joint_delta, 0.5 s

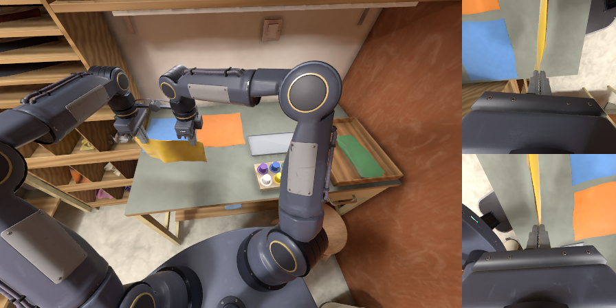R joints -15 35 22 82 -29 79 -22, 468 -35 215, 0 0 -100, 92 -40 0, 2. L joints -10 37 12 71 -26 82 -88, 539 129 215, -1 0 -100, -92 40 1, 2. Torso joints 468. Base. Camera 43 -25 674, 57 -21 -80, -34 -94 0

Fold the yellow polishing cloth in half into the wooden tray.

R500500500500500500501498 L500500500500500500500498 B493486341
